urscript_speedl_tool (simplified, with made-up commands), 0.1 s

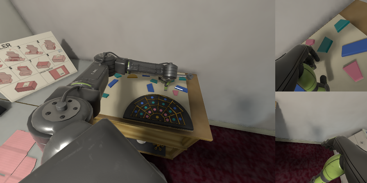R 495 280 134, 0 100 0, 70 0 72, 96, tips 15 -12 123, 21 106 124, 4 106 125, -13 107 122, -28 104 102. L 183 507 492, 0 100 0, -18 0 -98, 25, tips 16 -19 106, 16 -75 107, 6 -44 74, -10 -40 67, -22 -40 60. Base. Head 44 49. Camera 537, 0 75 66, 100 0 0

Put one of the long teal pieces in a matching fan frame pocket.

right: speedl(in_tool([0.000, 0.000, 0.000, 0.00, 0.00, 0.00]), a=5)
right: rq_move(0)
right: set_thumb([0.000, 0.000, 0.000])
right: set_index([0.000, 0.000, 0.000])
right: set_middle([0.000, 0.000, 0.000])
right: set_ring([0.000, 0.000, 0.000])
right: set_little([0.000, 0.000, 0.000])
left: speedl(in_tool([0.011, -0.021, -0.078, -0.01, 0.00, -0.18]), a=5)
left: rq_move(190)
left: set_thumb([0.000, 0.000, 0.000])
left: set_index([0.000, 0.000, 0.000])
left: set_middle([0.000, 0.000, 0.000])
left: set_ring([0.000, 0.000, 0.000])
left: set_little([0.000, 0.000, 0.000])
set_base([0.000, 0.000, 0.00])
set_head([0.00, 0.00])
